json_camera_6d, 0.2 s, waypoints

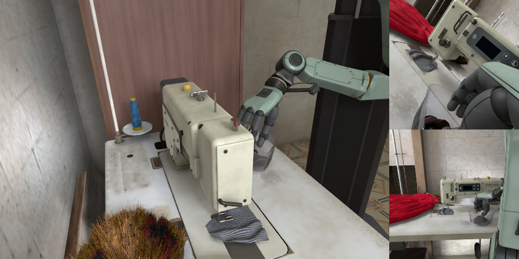R 176 37 778, -16 95 26, -73 6 -68, 28, tips 20 33 148, 27 80 150, 5 80 149, -16 80 146. Camera 449, -5 -90 -44
{"arm": {"position": [0.176, 0.037, 0.778], "rotation": [0.667, 0.295, -0.684, -0.728, 0.063, -0.682], "gripper": 0.028, "thumb": [0.020, 0.033, 0.148], "index": [0.027, 0.080, 0.150], "middle": [0.005, 0.080, 0.149], "ring": [-0.016, 0.080, 0.146]}}

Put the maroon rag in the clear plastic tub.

{"arm": {"position": [0.174, 0.011, 0.765], "rotation": [0.679, 0.277, -0.680, -0.713, 0.029, -0.700], "gripper": 0.028, "thumb": [0.020, 0.033, 0.148], "index": [0.027, 0.080, 0.149], "middle": [0.005, 0.080, 0.150], "ring": [-0.016, 0.080, 0.146]}}
